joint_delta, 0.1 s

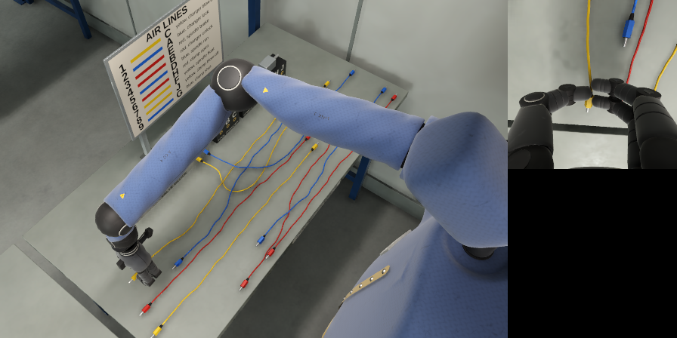R joints 90 -8 -121 78 -59 5 -7, 718 239 901, 1 1 -100, -100 -8 -1, 0, tips 0 -13 158, 15 7 159, -15 10 160. Torso joints 889. Base. Camera 125 410 2230, 36 -42 -83, -76 -65 0

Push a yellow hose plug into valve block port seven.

R512544523542481490563500t500504498i500498499m500496498 B500500500
